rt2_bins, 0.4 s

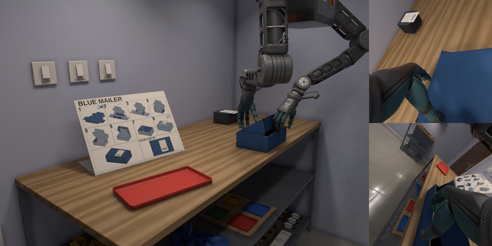R 59 -34 865, 15 -3 -99, 17 99 0, 70, tips 15 5 125, 21 90 125, 4 90 125, -14 90 122. L 203 27 880, -35 27 -90, -73 52 44, 96, tips 15 14 122, 21 -94 127, 4 -107 126, -13 -107 122. Base. Camera -392 1246 1194, 62 -75 -23, -77 -63 -2

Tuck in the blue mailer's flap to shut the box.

0 117 129 128 125 112 128 70 128 128 128 128 128 128 128 128 128 129 128 128 126 131 117 97 87 131 19 128 127 128 127 126 128 128 128 128 128 128 128 128 128 128
